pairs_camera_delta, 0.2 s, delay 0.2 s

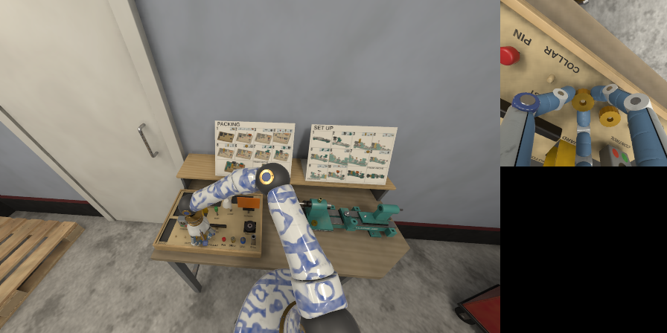R -214 326 765, 2 75 66, -100 3 -1, 22, tips 0 -20 146, 17 9 146, -16 9 146. Base. Head 4 42. Camera 811, 0 -74 -67

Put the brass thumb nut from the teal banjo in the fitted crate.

position x=+0 y=+0 z=+0 grip=+10 thumb thumb_x=+0 thumb_y=-5 thumb_z=+0 index index_x=+5 index_y=+3 index_z=+0 middle middle_x=-5 middle_y=+2 middle_z=+0 | base forward=+0 left=+0 turn_left=+0.0
